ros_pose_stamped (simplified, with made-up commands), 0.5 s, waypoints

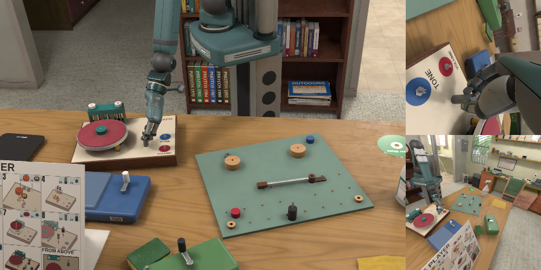R 461 369 87, 44 -11 -89, 26 97 1, 8, tips 15 35 124, 24 57 124, 7 58 126. Base. Camera 680 1598 924, -26 -78 -57, -93 36 -6
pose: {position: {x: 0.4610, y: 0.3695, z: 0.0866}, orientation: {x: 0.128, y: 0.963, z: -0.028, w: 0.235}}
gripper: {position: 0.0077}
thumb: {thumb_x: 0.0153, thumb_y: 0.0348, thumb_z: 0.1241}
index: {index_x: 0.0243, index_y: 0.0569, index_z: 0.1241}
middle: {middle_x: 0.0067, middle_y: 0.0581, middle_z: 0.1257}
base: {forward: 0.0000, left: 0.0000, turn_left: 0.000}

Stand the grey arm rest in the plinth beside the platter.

pose: {position: {x: 0.4620, y: 0.3691, z: 0.0856}, orientation: {x: 0.106, y: 0.960, z: -0.028, w: 0.256}}
gripper: {position: 0.0151}
thumb: {thumb_x: 0.0153, thumb_y: 0.0298, thumb_z: 0.1243}
index: {index_x: 0.0243, index_y: 0.0614, index_z: 0.1243}
middle: {middle_x: 0.0072, middle_y: 0.0624, middle_z: 0.1257}
base: {forward: 0.0000, left: 0.0000, turn_left: 0.001}
